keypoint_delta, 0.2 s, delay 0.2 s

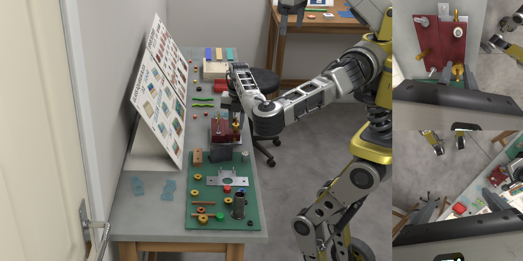R 349 526 1572, 0 100 0, -62 0 -78, 110. L 152 823 1379, 0 100 0, 97 0 -23, 26. Camera 889, 1 52 85, 100 -1 0

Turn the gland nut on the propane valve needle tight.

R500500500 L499500501468500493533500504
